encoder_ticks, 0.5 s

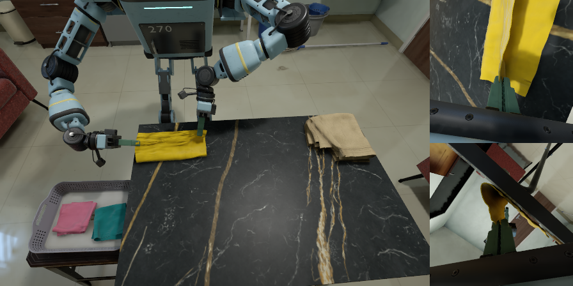R joints 69 40 -56 72 -34 61 25, 545 -144 795, 6 99 -11, -61 -5 -79, 2. L joints 125 29 -124 120 -146 57 23, 513 87 799, 58 -20 -79, -81 -1 -59, 2. Torso joints 376. Base. Camera 1047 96 1471, -58 5 -81, 8 100 1
2831,2509,1409,2868,1665,2745,2329,2,3474,2380,632,3410,382,2694,2307,2,376,0,0,2048

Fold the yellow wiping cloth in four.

2792,2519,1426,2895,1652,2737,2244,0,3426,2381,628,3440,296,2745,2354,2,375,0,0,2048
